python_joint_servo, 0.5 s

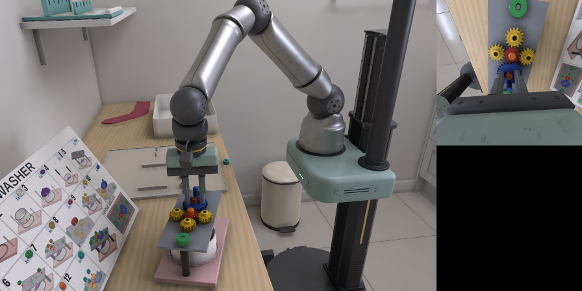R joints -8 40 43 92 -30 59 -28, 482 335 932, 0 1 -100, 100 -5 0, 22. Torso joints 486. Base. Camera 489 995 1372, -9 -90 -42, -99 11 -3
arm.servo_j([-0.134, 0.701, 0.747, 1.614, -0.526, 1.036, -0.482])
arm.gripper.move(0.022)
torso.move(0.486)
base.move(0.000, 0.000, 0.000)

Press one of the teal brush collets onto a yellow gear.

arm.servo_j([-0.115, 0.646, 0.761, 1.601, -0.480, 1.090, -0.473])
arm.gripper.move(0.038)
